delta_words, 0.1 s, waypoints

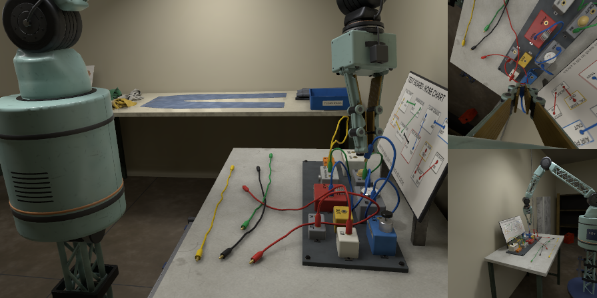R 306 272 829, -3 94 -33, 95 13 30, 12. Base. Camera 501, -2 31 95, 100 5 0

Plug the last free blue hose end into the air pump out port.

R right 33 down 46 near 12 tipnear 9 cw 5 tipright 8 close 12 B500500500
